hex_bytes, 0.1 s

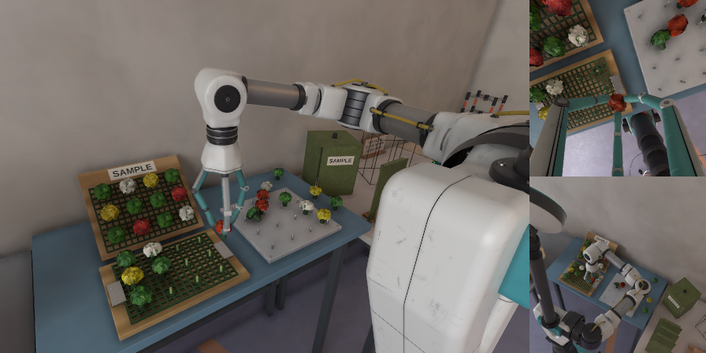R -69 416 544, 1 100 0, 96 0 -27, 30, tips 0 -24 198, 18 9 199, -17 10 199. Base. Camera 1345, 3 47 88, 100 -6 0

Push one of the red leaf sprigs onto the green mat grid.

6FA7857FE800800800E9C800800800800800800800800800800800800
